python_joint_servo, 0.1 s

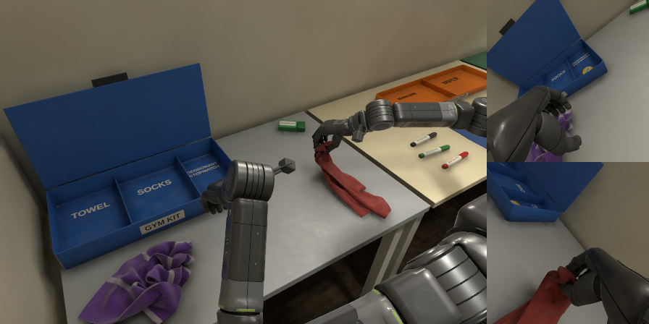R joints 89 29 -83 95 49 -56 47, 610 -15 103, 17 9 -98, 86 47 20, 4, tips 16 43 122, 22 62 125, 4 62 125, -12 58 121, -28 59 109. L joints 30 70 9 123 66 -95 31, 435 404 192, 0 0 -100, -100 -9 0, 51, tips 15 -14 124, 21 -80 125, 4 -80 126, -12 -81 121, -28 -83 109. Torso joints 187. Base. Camera -42 607 777, 69 -35 -64, -47 -88 -3
right.servo_j([1.557, 0.499, -1.445, 1.654, 0.850, -0.979, 0.813])
right.gripper.move(0.004)
right.move_thumb(0.016, 0.043, 0.122)
right.move_index(0.022, 0.062, 0.125)
right.move_middle(0.004, 0.062, 0.125)
right.move_ring(-0.012, 0.058, 0.121)
right.move_little(-0.028, 0.059, 0.109)
left.servo_j([0.517, 1.218, 0.151, 2.139, 1.158, -1.650, 0.549])
left.gripper.move(0.051)
left.move_thumb(0.015, -0.014, 0.124)
left.move_index(0.021, -0.080, 0.125)
left.move_middle(0.004, -0.080, 0.126)
left.move_ring(-0.012, -0.081, 0.121)
left.move_little(-0.028, -0.083, 0.109)
torso.move(0.187)
base.move(0.000, 0.000, 0.000)

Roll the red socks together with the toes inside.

right.servo_j([1.498, 0.406, -1.456, 1.477, 0.781, -0.865, 0.781])
right.gripper.move(0.000)
right.move_thumb(0.019, 0.064, 0.111)
right.move_index(0.020, 0.046, 0.119)
right.move_middle(0.005, 0.056, 0.122)
right.move_ring(-0.012, 0.057, 0.121)
right.move_little(-0.028, 0.058, 0.109)
left.gripper.move(0.052)
left.move_thumb(0.015, -0.013, 0.124)
